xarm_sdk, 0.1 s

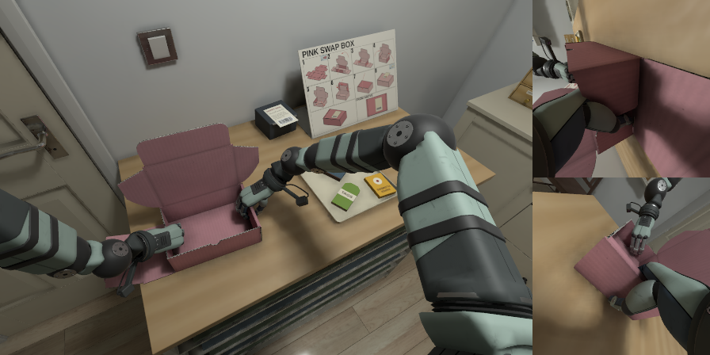R 527 -79 24, -1 14 -99, -5 99 14, 10, tips 12 29 103, 17 51 104, 4 52 105, -11 52 102. L 517 138 18, 65 13 -74, -7 99 11, 0, tips 11 -33 104, 17 -43 104, 4 -42 105, -10 -40 101. Base. Head -14 49. Camera 131 -20 636, 64 -16 -75, -25 -97 0
right.set_servo_cartesian([526.5, -78.7, 24.1, 172.1, 0.0, -176.9])
right.set_gripper_position(108)
right.move_thumb(12.3, 28.6, 103.3)
right.move_index(17.4, 51.2, 104.4)
right.move_middle(3.7, 51.8, 104.8)
right.move_ring(-10.8, 52.4, 102.4)
left.set_servo_cartesian([516.6, 138.2, 17.9, 171.5, 41.1, 178.6])
left.set_gripper_position(0)
left.move_thumb(10.8, -33.3, 104.2)
left.move_index(16.9, -43.4, 104.0)
left.move_middle(4.3, -41.8, 104.9)
left.move_ring(-10.1, -39.9, 101.5)
base.move(0.0, 0.0, 0.0)
head.move(-14.3, 48.7)

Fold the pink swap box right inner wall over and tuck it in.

right.set_servo_cartesian([526.9, -78.8, 23.9, 172.1, 0.0, -176.9])
right.set_gripper_position(0)
right.move_thumb(15.3, 50.8, 93.8)
right.move_index(16.9, 38.6, 99.9)
right.move_middle(3.7, 44.8, 102.4)
right.move_ring(-10.3, 48.4, 100.9)
left.set_servo_cartesian([516.8, 139.2, 15.2, 171.3, 41.5, 178.3])
left.move_thumb(16.9, -70.7, 79.8)
left.move_index(16.4, -22.6, 91.5)
left.move_middle(4.4, -30.7, 98.7)
left.move_ring(-9.5, -36.7, 99.3)
head.move(-14.2, 48.7)
